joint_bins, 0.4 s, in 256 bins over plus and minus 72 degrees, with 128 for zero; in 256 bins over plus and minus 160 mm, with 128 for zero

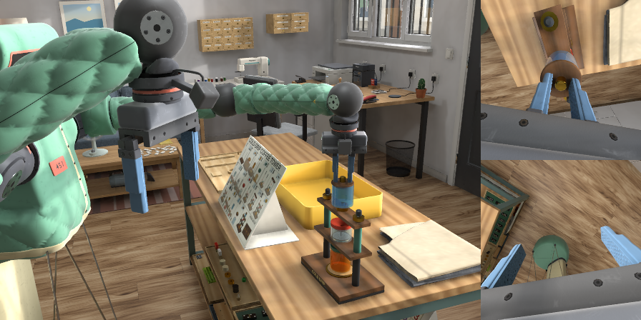R joints 147 81 -118 101 -76 116 -133, 587 -654 520, 0 0 -100, -43 -90 0, 110. L joints 94 8 -84 62 -89 97 -43, 940 -107 310, 0 0 -100, 99 -13 0, 25. Torso joints 646. Base. Camera 707 -1216 742, -3 95 -32, 100 2 -5

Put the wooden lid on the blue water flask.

128 128 128 128 128 128 128 255 129 127 128 127 129 129 128 151 128 128 128 128
